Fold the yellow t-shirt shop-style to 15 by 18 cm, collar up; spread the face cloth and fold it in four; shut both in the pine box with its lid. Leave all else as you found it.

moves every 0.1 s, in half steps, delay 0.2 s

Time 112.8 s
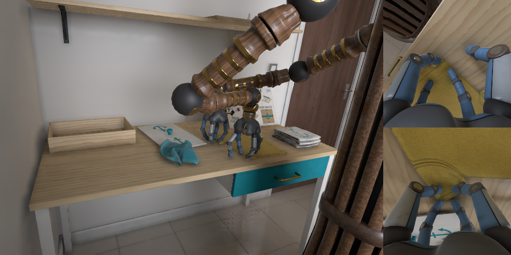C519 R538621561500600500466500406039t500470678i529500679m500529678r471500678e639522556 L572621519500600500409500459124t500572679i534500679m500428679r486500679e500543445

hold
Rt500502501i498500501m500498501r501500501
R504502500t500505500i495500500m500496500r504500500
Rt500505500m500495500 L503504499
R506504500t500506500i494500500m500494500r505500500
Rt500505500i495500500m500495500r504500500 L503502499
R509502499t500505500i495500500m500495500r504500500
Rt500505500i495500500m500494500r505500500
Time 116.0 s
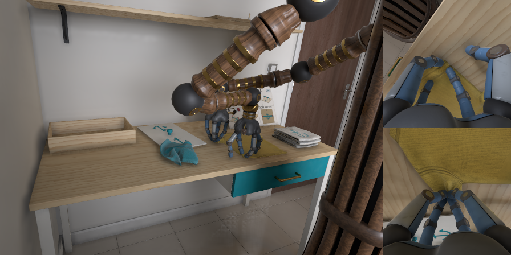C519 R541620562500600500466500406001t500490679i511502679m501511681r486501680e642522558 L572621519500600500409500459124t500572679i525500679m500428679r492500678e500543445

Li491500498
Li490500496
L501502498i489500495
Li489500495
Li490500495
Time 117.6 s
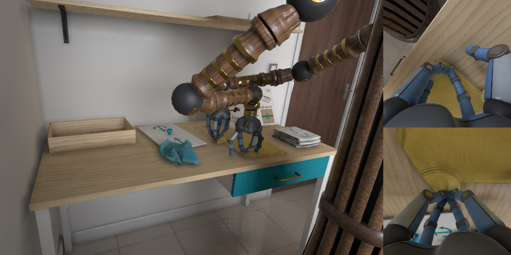C519 R543616563500600500465500406001t500490679i511502679m501511681r486501680e644521560 L573618519500600500409500459124t500572679i502501672m500428679r489500679e500543446

R519482505 L511490500
R521484506 L511492500
R523486507 L513494501
R523488507 L513494501
R519490505 L510496502
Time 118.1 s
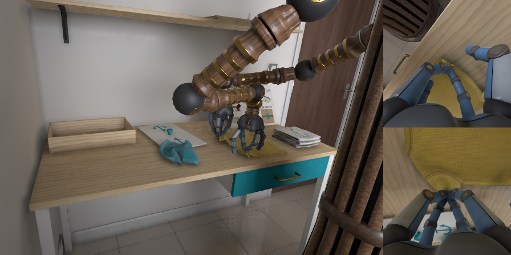C519 R547611564500600500465500406001t500490679i511502679m501511681r486501680e649520562 L576615519500600500409500459124t500572679i502501672m500428679r489500679e501543447

R515492506 L506498500
R510496502 L504498500
hold
R503498499 L503500499
hold
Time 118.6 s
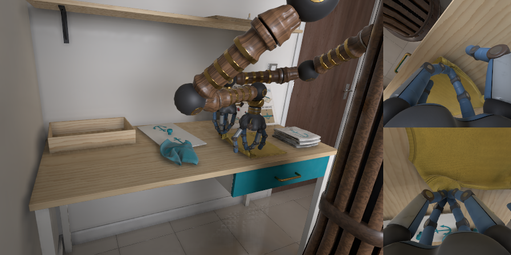C519 R551609566500600500465500406001t500490679i511502679m501511681r486501680e653520564 L578615519500600500409500459124t500572679i502501672m500428679r489500679e502543449

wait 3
R504498500 L503498499
R506496500
R510494502 L504496500
R514492503e508492507 L506496500
R516492504 L508496501
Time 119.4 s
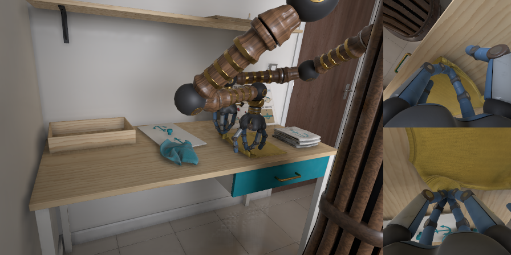C519 R551609566500600500465500406001t500490679i511502679m501511681r486501680e654520564 L578615519500600500409500459124t500572679i502501672m500428679r489500679e502543449

R519490505 L510494502
R523490507 L512494503
R526490510 L514494503502498501500
R529490509 L514494503
R531492510 L512496503500500500500
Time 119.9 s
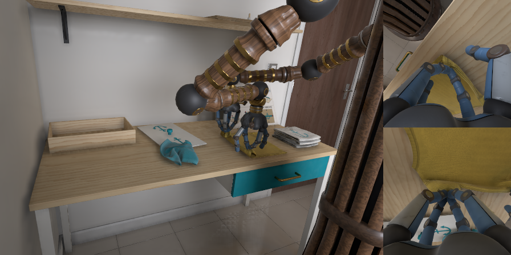C519 R556607568500600500465500406001t500490679i511502679m501511681r486501680e658519566 L580614520500600500409500458124t500572679i502501672m500428679r489500679e503544450

R531494510 L512498503
R531496510 L514498503
R529498509 L514498503
R531502510 L512500503
R531504508 L512500503
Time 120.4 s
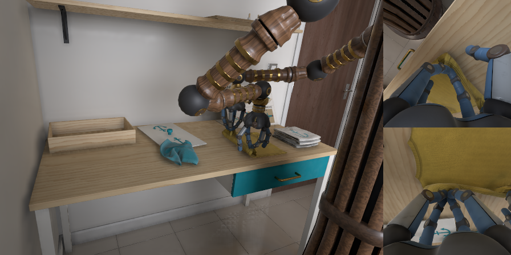C519 R564605572500600500465500406001t500490679i511502679m501511681r486501680e666519568 L583613521500600500409500458124t500572679i502501672m500428679r489500679e505545453

R531506510e526498504 L512500503
R531506510 L514502503
R531508510 L514504503
R529510509 L512504503
R527510508 L512504503
